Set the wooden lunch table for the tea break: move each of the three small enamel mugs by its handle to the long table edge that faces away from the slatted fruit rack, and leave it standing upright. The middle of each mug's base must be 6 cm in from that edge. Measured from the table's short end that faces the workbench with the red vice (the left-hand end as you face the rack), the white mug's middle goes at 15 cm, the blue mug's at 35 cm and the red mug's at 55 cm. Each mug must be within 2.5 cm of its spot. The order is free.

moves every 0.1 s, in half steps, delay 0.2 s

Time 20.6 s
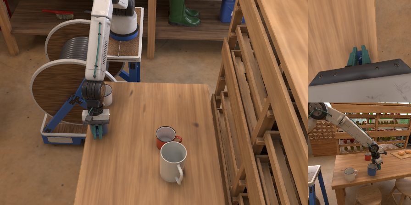C547 R448802476503594466400500492013

R500508500
R500518500
R500522500
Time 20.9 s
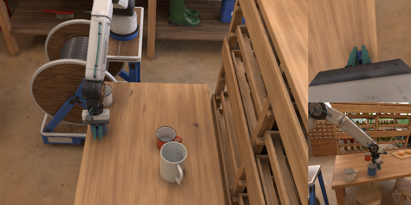C547 R448801476503594465400500492013

R501518502498500501522
R501512502
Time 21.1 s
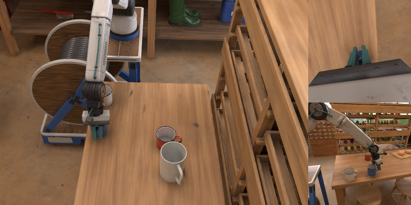C547 R448804475503594465400500492013

R500504500
hold
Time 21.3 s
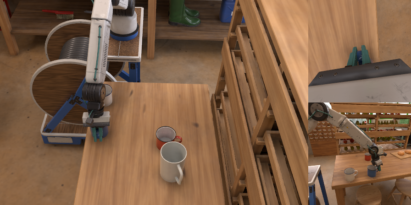C547 R448806475503594465400500492013

R498502501
hold
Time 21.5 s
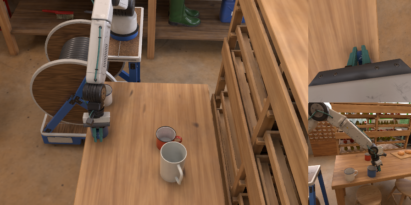C547 R448806475503594465400500492024

hold
hold
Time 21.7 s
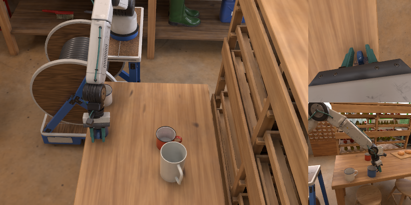C547 R448806475503594465400500492035

hold
R500488500500500500540
R500472500500500500540
R503446501500500500540
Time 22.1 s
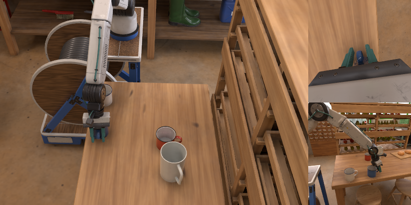C547 R448807476503594465400500492035

R509428500501498502540
R538428501504490505536
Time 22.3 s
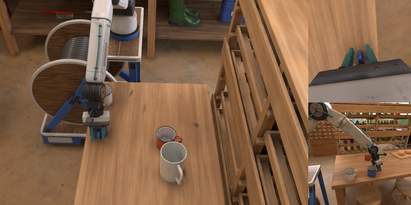C547 R448804475503594465400500492046

R567444503508480508500
R576462504509474511500
